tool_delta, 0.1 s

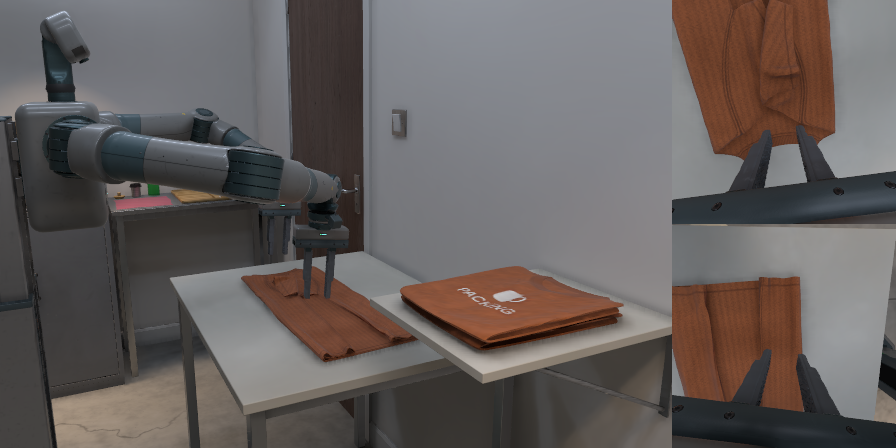R -53 492 1381, -8 100 -4, -97 -9 -24, 39. L -196 514 1853, -8 100 -4, -91 -9 -41, 38. Base. Camera 1411, 0 23 97, 100 1 0

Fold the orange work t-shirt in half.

R502500501500500500500 L502500500500500500500 B500520501
